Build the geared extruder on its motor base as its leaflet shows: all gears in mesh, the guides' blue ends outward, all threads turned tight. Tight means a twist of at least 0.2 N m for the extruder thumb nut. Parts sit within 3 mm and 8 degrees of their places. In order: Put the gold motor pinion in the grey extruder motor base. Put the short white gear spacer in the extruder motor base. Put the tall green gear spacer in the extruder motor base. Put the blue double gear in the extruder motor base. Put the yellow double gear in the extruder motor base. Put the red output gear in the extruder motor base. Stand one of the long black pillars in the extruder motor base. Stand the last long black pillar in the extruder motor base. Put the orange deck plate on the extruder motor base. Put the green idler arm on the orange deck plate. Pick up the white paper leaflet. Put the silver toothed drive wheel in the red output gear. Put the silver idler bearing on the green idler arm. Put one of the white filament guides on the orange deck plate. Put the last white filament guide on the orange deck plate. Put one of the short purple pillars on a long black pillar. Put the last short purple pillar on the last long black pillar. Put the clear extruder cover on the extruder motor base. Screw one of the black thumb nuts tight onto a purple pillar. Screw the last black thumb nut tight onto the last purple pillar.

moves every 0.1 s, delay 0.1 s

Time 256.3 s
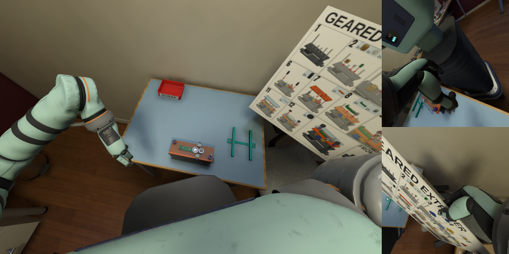C561 R609543316468587461555550567000t512533603i518543605m504543604e625523250 L449606281503600497432504573034t513493593i512428594m505463562e384586255 E484555

hold
hold
hold
hold
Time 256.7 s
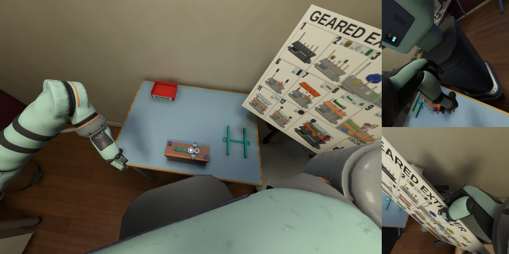C561 R607543318469587461554550568000t512533603i518543605m504543604e625523252 L449606280503600497431504572034t513493593i512428594m505463562e384586253 E483555

hold
R490500500500499500500
R480502502500498500500e498494505
R473504504500496500500
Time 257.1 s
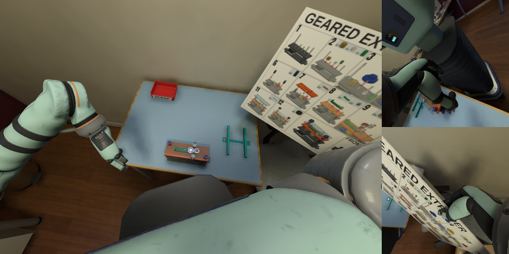C561 R604544318470587460553550569000t512533603i518543605m504543604e624523253 L449606280503600497431504572034t513493593i512428594m505463562e384586253 E483555

R467506506500495500500
R461508507500495501500
R456510508500495501500
R451511509500494500500
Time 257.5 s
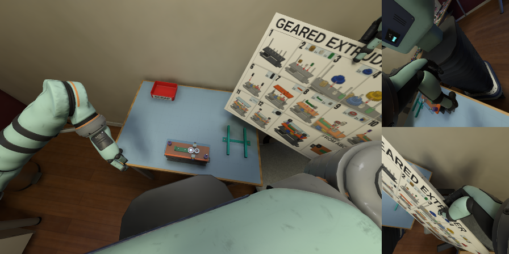C561 R589548322473587458548550572000t512533603i518543605m504543604e624521258 L449606280503600497430504572034t513493593i512428594m505463562e384586253 E483555

R448511509500493500500
R447511509500493501500
R447512510500493501500
R447512510500493501500
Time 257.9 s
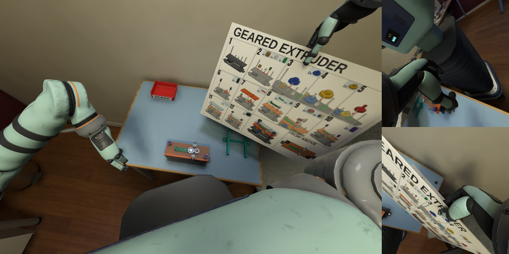C561 R567554326478587455540550577000t512533603i518543605m504543604e621520274 L449606280503600497431504572034t513493593i512428594m505463562e384586253 E483555

R447511509500494501500e478500545
R448511509500494501500e473499544
R447511510501493501500
R447512510501493501500
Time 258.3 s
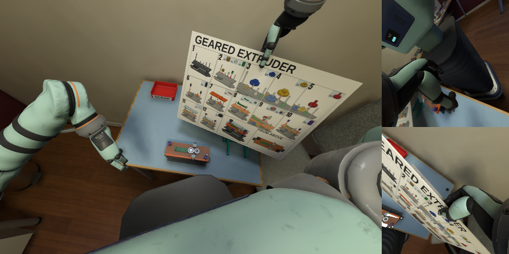C561 R544561331482586453532550580000t512533603i518543605m504543604e611520294 L449606280503600497431504572034t513493593i512428594m505463562e384586253 E483555

R447512510500493501500
R447512510500493500500
R448511510501494500500
R448511510501494501500
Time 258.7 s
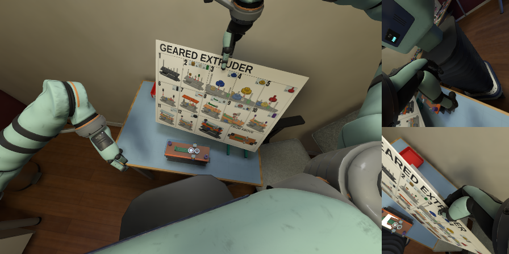C561 R518568337488586451522550584000t512533603i518543605m504543604e590523315 L449606279503600497431504572034t513493593i512428594m505463562e384586253 E483555

R448512509501493501500
R448512510501493501500
R449511510500494501500
R453510509500494501500e452517514
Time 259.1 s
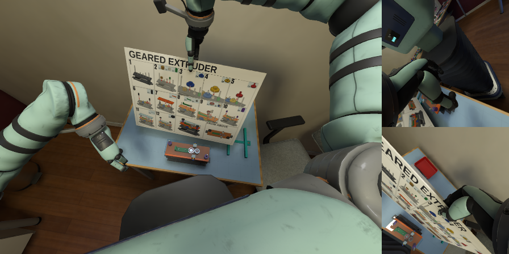C561 R498573341492586450514550585000t512533603i518543605m504543604e574526323 L449606279503600497431504572034t513493593i512428594m505463562e384586253 E483555

R458509508501494501500
R464508507501496501500
R471507505501497500500
R482508503501497500500
